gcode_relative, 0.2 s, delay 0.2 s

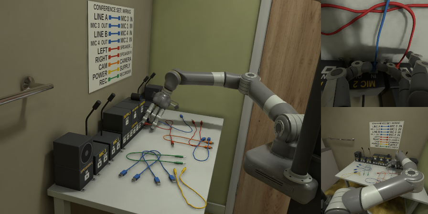R 750 197 35, 23 33 -92, -67 73 10, 8, tips 0 -18 158, 30 94 176, 0 14 161, -30 95 176. Camera -396 1059 574, 74 -60 -30, -61 -79 7

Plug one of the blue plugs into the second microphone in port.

G91 G1 X-11.8 Y-10.4 Z-3.2 A0.3 B0.4 C0.8 S0.0
